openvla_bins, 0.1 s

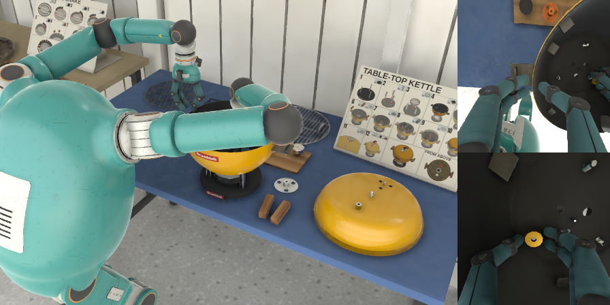R 42 24 1490, 1 82 57, -16 -56 81, 32, tips 0 -25 146, 12 24 146, -12 24 147. L -124 -145 1531, 2 83 56, 87 26 -41, 14, tips 0 16 145, 12 -15 146, -12 -15 146. Base. Camera 987, -1 -82 -57

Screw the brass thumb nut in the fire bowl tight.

128 128 128 128 129 129 59 128 131 128 128 126 128 128 127 128 128 128 128 128 128 128 29 128 128 128 128 128 128 128 128 128 128 128 128
